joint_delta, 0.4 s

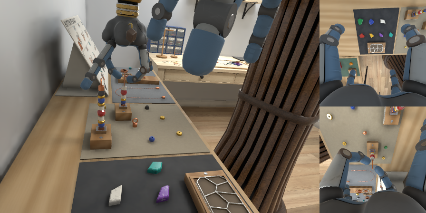R joints 35 97 -105 100 -86 74 -51, 690 -124 122, 0 0 -100, 42 -91 0, 24, tips 0 -22 162, 146 0 157, 0 22 163, -144 0 159. L joints -40 93 80 95 -87 -98 58, 753 278 292, 11 -4 -99, 38 -92 8, 195, tips 0 110 179, 110 0 179, 0 -110 179, -110 0 179. Torso joints 351. Camera 952 411 319, -55 -72 -42, -82 56 12

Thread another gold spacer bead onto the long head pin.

R502542538569534522561499t500500500i500500500m500500500r499500499 L500500500499500500500500
